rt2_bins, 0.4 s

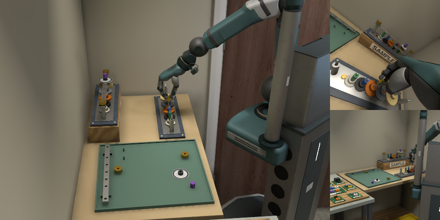R 364 285 904, 0 0 -100, 76 65 0, 6, tips 15 36 124, 24 58 125, 7 58 125. Base. Camera -689 1231 1641, 65 -57 -49, -66 -75 0

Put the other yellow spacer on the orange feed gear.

0 128 127 124 128 128 128 255 128 128 128 128 128 128 128 128 128 128 128 128
